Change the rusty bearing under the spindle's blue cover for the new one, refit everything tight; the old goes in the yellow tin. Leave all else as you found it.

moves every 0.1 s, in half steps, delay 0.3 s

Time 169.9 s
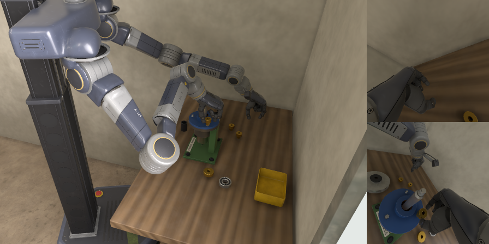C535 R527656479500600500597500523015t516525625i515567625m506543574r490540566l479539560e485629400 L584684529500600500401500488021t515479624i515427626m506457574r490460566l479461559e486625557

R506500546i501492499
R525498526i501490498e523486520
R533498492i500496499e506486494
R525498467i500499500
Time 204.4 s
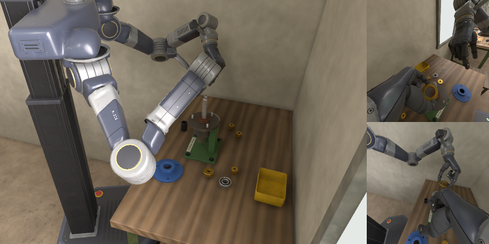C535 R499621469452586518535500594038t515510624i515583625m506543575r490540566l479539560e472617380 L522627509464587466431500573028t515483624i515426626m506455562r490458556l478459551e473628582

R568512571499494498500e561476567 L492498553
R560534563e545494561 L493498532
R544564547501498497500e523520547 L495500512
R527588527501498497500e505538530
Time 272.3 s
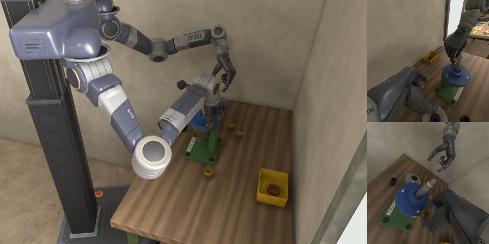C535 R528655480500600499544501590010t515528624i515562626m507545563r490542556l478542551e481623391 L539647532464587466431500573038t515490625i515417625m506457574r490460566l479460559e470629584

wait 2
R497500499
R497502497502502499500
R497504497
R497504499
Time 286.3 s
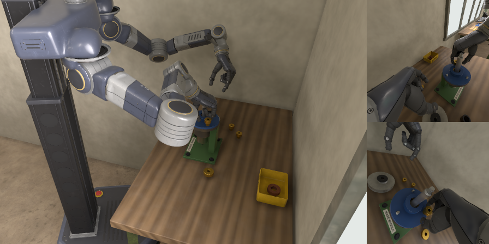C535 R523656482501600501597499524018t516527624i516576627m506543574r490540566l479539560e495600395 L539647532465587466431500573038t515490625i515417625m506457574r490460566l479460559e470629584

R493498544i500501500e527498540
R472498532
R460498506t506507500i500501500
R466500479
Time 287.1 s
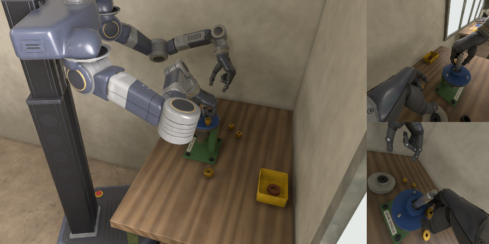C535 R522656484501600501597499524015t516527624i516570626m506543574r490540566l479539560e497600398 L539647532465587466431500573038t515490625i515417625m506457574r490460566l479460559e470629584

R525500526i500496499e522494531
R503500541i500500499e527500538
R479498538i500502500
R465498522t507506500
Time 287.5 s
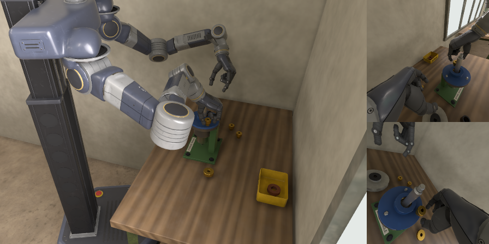C535 R527656479500600500597500523014t515526624i515567625m506543574r490540566l479539560e494599394 L539647531465587466431500573038t515490625i515417625m506457574r490460566l479460559e470629584

R463498491
R477498465t501501500
R501500456
R523502459i499493499
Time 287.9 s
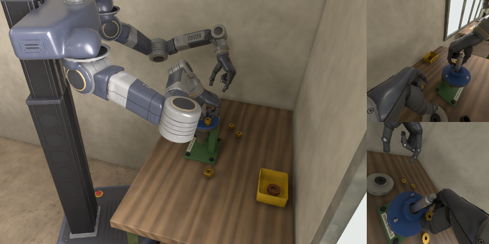C535 R525656486500600500597500523015t514525625i515567625m506543574r490540566l479539560e498600400 L539647532464587466431500573038t515490625i515417625m506457574r490460566l479460559e470629584

R533500485i500489499e498488494
R532498502
Ri500499500
hold
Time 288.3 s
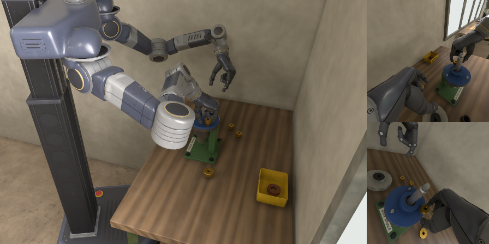C535 R524656479500600500597500523016t516527625i515571626m506543574r490540566l479539560e493600393 L539647532465587466431500573038t515490625i515417625m506457574r490460566l479460559e470629584

R499498503i500502500
hold
hold
hold
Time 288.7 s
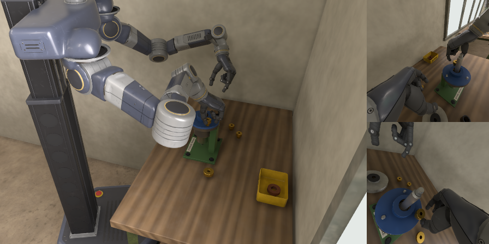C535 R529656479500600500597500523014t515526625i515566625m506543574r490540566l479539560e494599394 L539647532464587466431500573038t515490625i515417625m506457574r490460566l479460559e470629584

hold
R498500501t501502499
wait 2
Rt501503500
hold
R499498504
R497500524
R492500540
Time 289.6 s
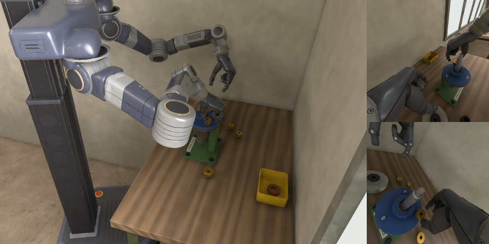C535 R529656479500600500597500523015t514525624i515567625m506543574r490540566l479539560e494599394 L539647532465587466431500573038t515490625i515417625m506457574r490460566l479460559e470629584

R476498537t506505499
R463498522t510508499
R465500490t507508499e494496487
R476500464t501500500
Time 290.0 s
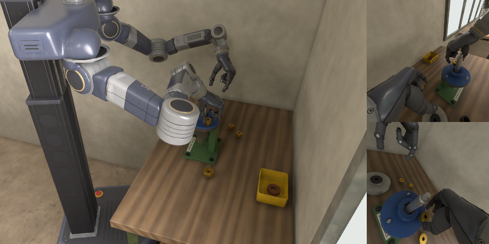C535 R527656484500600500597500523019t509521625i515567625m506543574r490540566l479539560e497600398 L539647531465587466431500573038t515490625i515417625m506457574r490460566l479460559e470629584

R503498457t498498501
R527500460i499494499
R532500488i499490498
R531500518t499499500i500495499
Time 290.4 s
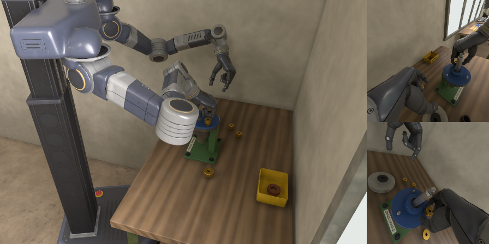C535 R522656482501600501597499524015t518529624i516575627m506543574r490540566l479539560e496599397 L539647532465587466431500573038t515490625i515417625m506457574r490460566l479460559e470629584

R510500539i500499500
R486498542e525500538
R467500527t506506499i500501500
R461500502t506508499
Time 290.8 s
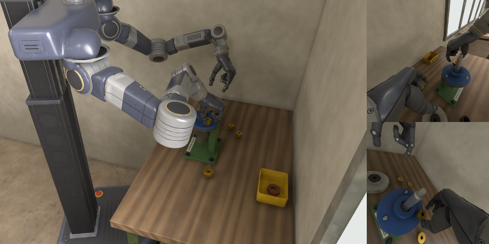C535 R529657481500600500597500523017t512522625i515566625m506543574r490540566l479539560e495599395 L539647531465587466431500573038t515490625i515417625m506457574r490460566l479460559e470629584

R471500474t502503499
R492498456t499500500
R518500457
R533502471i499491499e490486480
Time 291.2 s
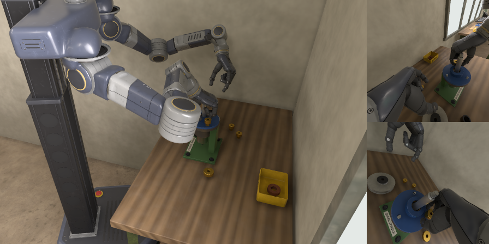C535 R522657485500600500597500523013t516527624i515568625m506543574r490540566l479539560e498600400 L539647532464587466431500573038t515490625i515417625m506457574r490460566l479460559e470629584

R531500505i500492499
R521498533i500498500
R497498543
R474498538t505504500i500501500
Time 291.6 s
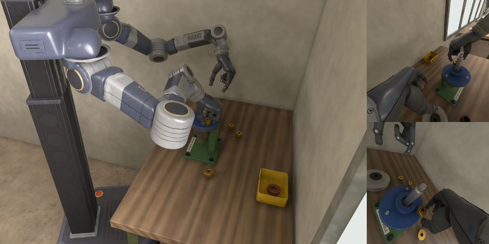C535 R527657478500600500597500523014t515527624i515568625m506543574r490540566l479539560e494599393 L539647531465587466431500573038t515490625i515417625m506457574r490460566l479460559e470629584

R462498514t508507500
R464498484
R482500464t501501500e480494469
R507500456t499500500e475488460
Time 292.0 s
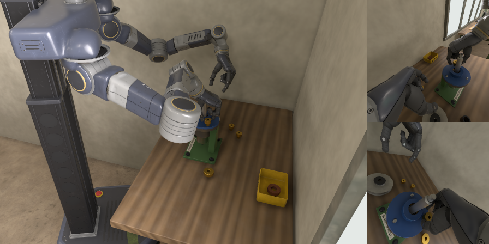C535 R525656486500600500597500523015t514525624i515567625m506543574r490540566l479539560e498600400 L539647532464587466431500573038t515490625i515417625m506457574r490460566l479460559e470629584

R528502464t499499500i499494499e483490474
R534500489i499491499e499496498
R526498521e517498522
R507500542i500499500
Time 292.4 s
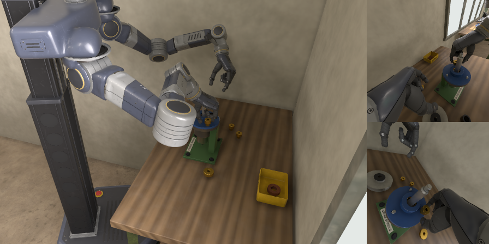C535 R524657480501600500597499523016t516527624i515572626m506543574r490540566l479539560e495599395 L539647532465587466431500573038t515490625i515417625m506457574r490460566l479460559e470629584

R484498541i500501500
R465498528t507506500
R463500497t505507499
R471500469t501502500
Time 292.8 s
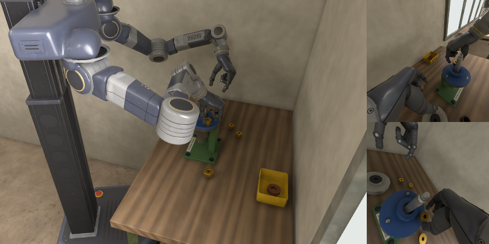C535 R528657483500600500597500523020t510520625i515566625m506543574r490540566l479539560e497599398 L539647531464587466431500573038t515490625i515417625m506457574r490460566l479460559e470629584

R497500457e475494460
R522502455e478484463
R531500478i499491499e493492490
R533498511i500493499e511500515
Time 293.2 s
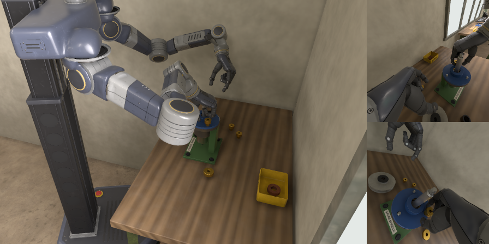C535 R522656483501600501597499524017t516527624i516574626m506543574r490540566l479539560e497600398 L539647532465587466431500573038t515490625i515417625m506457574r490460566l479460559e470629584

R515500535i500498500e523502535
R493500544
R472498532i500501500
R461498510t506507499
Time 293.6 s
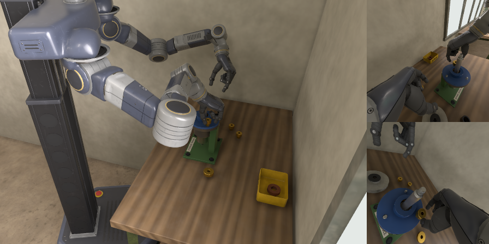C535 R528657480500600500597500523016t513524625i515566625m506543574r490540566l479539560e495598395 L539647531465587466431500573038t515490625i515417625m506457574r490460566l479460559e470629584

R467500481
R485500459t500501500e477492461
R511500457t499499500
R530502461
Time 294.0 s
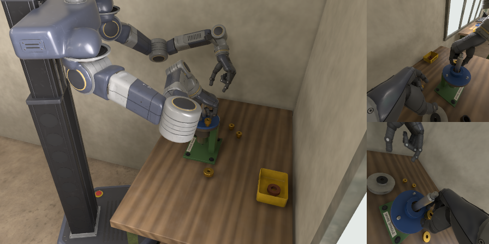C535 R523657485500600500597500523013t516527624i515567625m506543574r490540566l479539560e498600400 L539647532464587466431500573038t515490625i515417625m506457574r490460566l479460559e470629584

R520500491i499490499
R503498522500496500500i500497500
R497498524500474500500i500499500
R497498511500450500500i500501500e481480472
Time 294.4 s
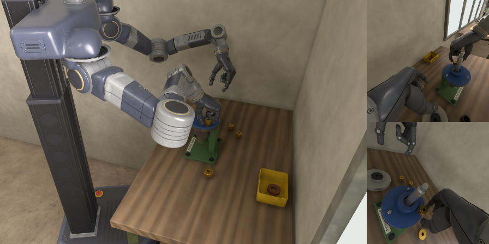C535 R525657479500600500597500524015t515526624i515569626m506543574r490540566l479539560e494598393 L539647532465587466431500573038t515490625i515417625m506457574r490460566l479460559e470629584

R498498501500438500500e473470462
R497500497500440500500
R499500496502464499500
hold
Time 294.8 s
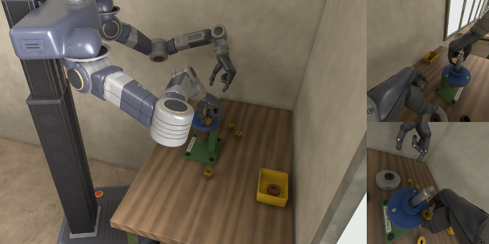C535 R526657483500600500588500548014t515526624i515567625m506543574r490540566l479539560e493597392 L539647532465587466431500573038t515490625i515417625m506457574r490460566l479460559e470629584

hold
hold
Rt500504500i500496500
Rt500505500i500495500
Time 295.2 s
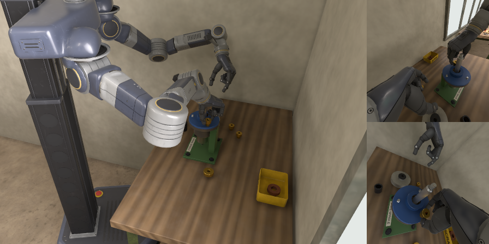C535 R526657482500600500575500566014t515526624i515567625m506543574r490540566l479539560e490593388 L539647532465587466431500573038t515490625i515417625m506457574r490460566l479460559e469629584

Ri500495500
Rt500501500i500498500
Rt501512497i502488496m500500499r500500499l500500499
R498498501500502500500t502523492i504477491m500500497r500500497l500500497
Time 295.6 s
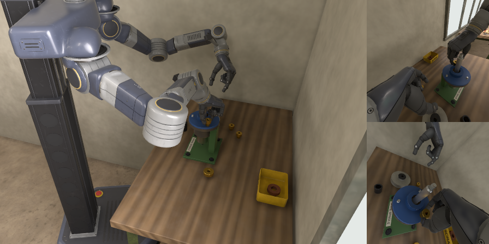C535 R526657482500600501575500566011t515528625i515565626m506543574r490540566l479539560e490593388 L539647532465587466431500573038t515490625i515417625m506457574r490460566l479460559e470629584

Rt503531487i505470486
R498498501500502500500m500500497r500500497
R498498501500504500500t503531488i505471487m500500497r500500497l501501498e506494505
R497498503500508500500m500500497l501501498
R497498503499528498500m500500497r500500497l501501498
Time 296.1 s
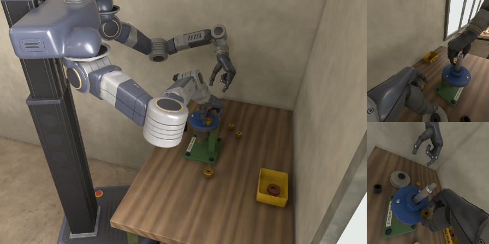C535 R526657482500600500576500565008t516530624i517563625m506543571r490540563l479539557e490593388 L539647532464587466431500573038t515490625i515417625m506457574r490460566l479460559e470629584

R498498501499552498500m500500497r500500497l500500498
R499498498500562500500
R499498498500560500500t509531487m500500497r500501497l500500498e530520547
R499498496499538498500
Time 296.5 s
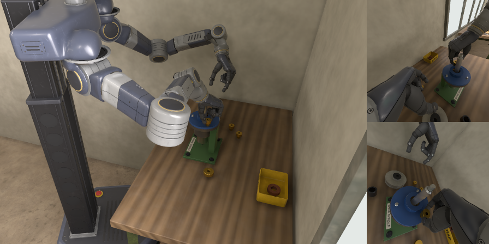C535 R526657482500600500586500552008t512530624i515562625m507543568r490540560l479540555e491594390 L539647532465587466431500573038t515490625i515417625m506457574r490460566l479460559e470630584

Rt515530488m500501498l500501498
hold
Rt517531488m500501499r500501499
R497498499500500500500
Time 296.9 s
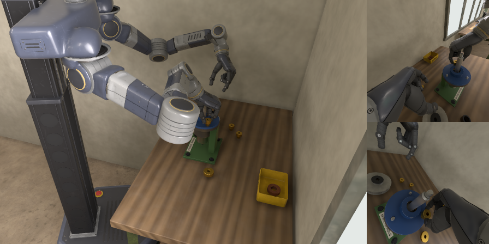C535 R526657483501600501598499520007t506531623i516561625m507543564r490541557l479540553e497599398 L539647532464587466431500573038t515490625i515417625m506457574r490460566l479460559e470629584

Rt518531487i504473488m500501499r499502499l500501499
hold
Rt519531487
hold
Rt519531487
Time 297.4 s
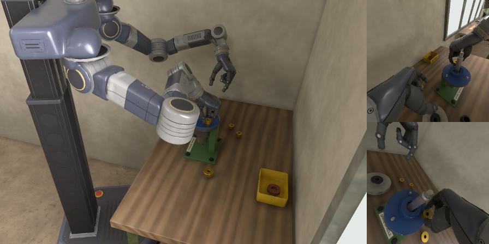C535 R526657483501600501598499521008t507531623i518561625m507545563r490542556l478542551e497599398 L539647532465587466431500573038t515490625i515417625m506457574r490460566l479460559e470629584

Rt515524491i501477490
R497498499500498500500t505508499i499492498
R499498496498492501500t500499500i500501500
R499498496498484501500t500498500i501502500
R499498496500478500500t501497500i501503500
R497498497500476500500t501497500i501504500
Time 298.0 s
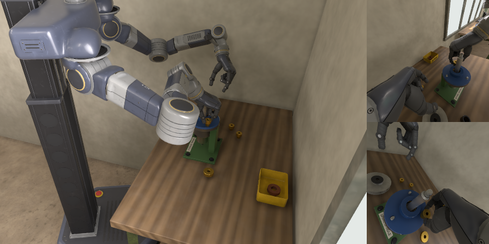C535 R526657483501600501598499522009t508530624i517562625m507545563r490543556l478542551e496599397 L539647532464587466431500573038t515490625i515417625m506457574r490460566l479460559e470629584

R499498498500476500500t504496500i499506500m500499505r500498504l501498503
R498500501500486500500t505497500i498504500m500498507r500499504l501497504
R497500499500496500500t505499501i497502500m500498507r500498507l500499504
Rm500500506l500499502
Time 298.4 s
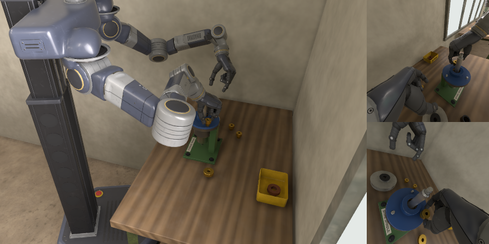C535 R526657482501600500593499537014t508527624i519565626m507545563r490543556l478542551e494598393 L539647532465587466431500573038t515490625i515417625m506457574r490460566l479460559e470629584

Rt502500500m500500505r500500504l500500502
Ri499500500r500500502
Rt501500500r500500502l501500502
R498490501r500500502e503490503 L503508495501494497500t500492500i500509500
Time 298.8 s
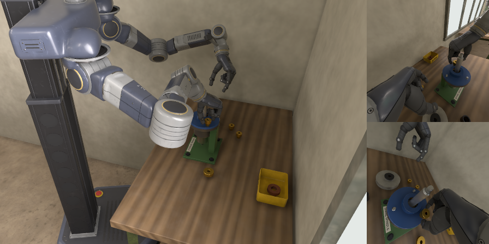C535 R526657482500600500590499543017t513524625i516569626m507543571r490541562l478540555e493597392 L539647532464587466431500573038t515490625i515417625m506457574r490460566l479460559e470629584

R498476501r500500502l501500502e504476501 L512522490506484494500t500499500i500502500
R499464498e502474499 L522542483512472490500t500494500i500506500m500500498r500500498l500500499
R499456492499500503500l500500502 L534558475517462488500i500505500m500499500r500500501l500501501
R500456475 L540570468523454486500i500505500m500500501r500500501
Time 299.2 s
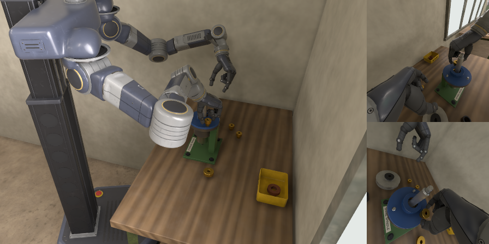C535 R526656482500600500590500543017t514524624i515570626m507543574r490541565l478540557e493596392 L539648531466588466430500571036t515488625i515419625m506457574r490460566l479460559e469630584

R504464453500500500500 L545578463525448486500t500496500i500504500m500500501r500500501
R505476444 L548578460527446487500t500499500i500501500
R505488455e465490463 L550578459528448489500t500495499i500505499m500500499r500500499l500499499
R502496472e479492479 L549576462529450491500t500497500i500501500m499500500
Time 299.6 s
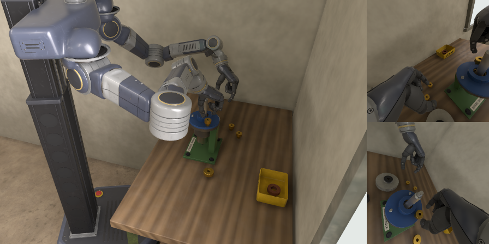C535 R526647480499600500590501543017t514524625i515570626m507543574r490541566l478540559e492590390 L547661527482594471413499550027t515483625i515426625m506456574r490460566l479461560e465636581

R501498489 L545574465528452495500t500496499i500504499m500500499
L539562471522458497500t500501500i500499500m500500501
L527542479516470497500t500501500l500500501
L515522489510482499500m500500501
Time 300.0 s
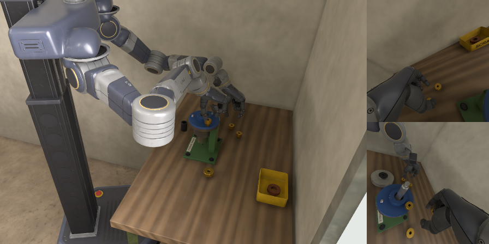C535 R527644470500600500590500543017t514524625i515570626m507543574r490541566l478540560e484588382 L559678518497599487401499512021t515479624i515429625m506457574r490460566l479461559e469640571

L505508496
L498500501502498499500
Lt500499500
hold
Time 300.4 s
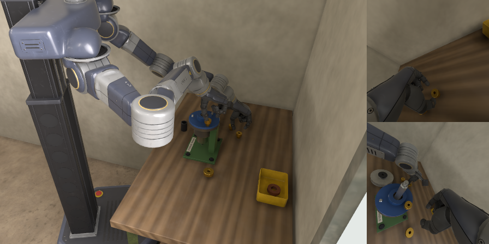C535 R528644469500600500590500543017t514524625i515570626m507543574r490541566l478540560e484588382 L566689514500600499401500489022t515479624i515428625m506457575r490460566l478461560e476638559

L498506501
L498516501
L499522503
L498522501
